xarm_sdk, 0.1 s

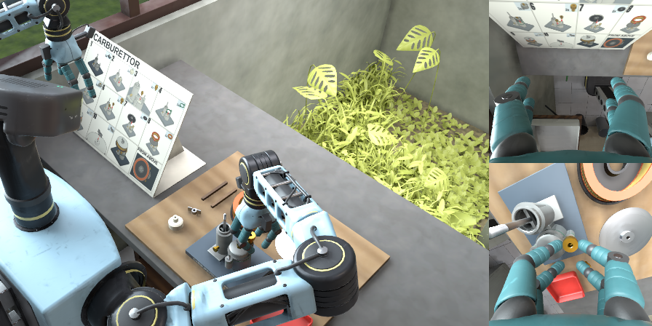R 444 -125 103, 0 -1 -100, 94 -35 0, 20, tips 19 -18 131, 19 18 131, -19 17 131, -19 -17 131. L 371 432 274, 0 0 -100, 0 -100 0, 112, tips 19 66 131, 19 -66 131, -19 -66 131, -19 66 131. Base. Camera -143 -593 1054, 55 48 -69, 69 -73 4
right.set_servo_cartesian([444.1, -124.9, 103.5, 179.8, 0.3, 69.4])
right.set_gripper_position(151)
right.move_thumb(18.6, -18.0, 131.2)
right.move_index(18.6, 18.1, 131.2)
right.move_middle(-18.6, 16.7, 131.1)
right.move_ring(-18.6, -17.3, 131.0)
left.set_servo_cartesian([370.7, 432.1, 274.3, 179.9, 0.1, 0.0])
left.set_gripper_position(850)
left.move_thumb(18.6, 66.1, 131.0)
left.move_index(18.6, -66.1, 131.0)
left.move_middle(-18.6, -66.1, 131.0)
left.move_ring(-18.6, 66.1, 131.0)
base.move(0.0, 0.0, 0.0)

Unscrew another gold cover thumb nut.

right.set_servo_cartesian([446.2, -125.6, 104.1, 179.8, 0.3, 75.4])
right.set_gripper_position(15)
right.move_thumb(18.6, -8.0, 127.2)
right.move_index(18.6, 2.1, 125.2)
right.move_middle(-18.6, 2.7, 125.1)
right.move_ring(-18.6, -2.3, 125.0)
left.set_servo_cartesian([370.8, 432.2, 274.3, 179.9, 0.1, 0.0])
base.move(0.0, -0.1, 0.0)
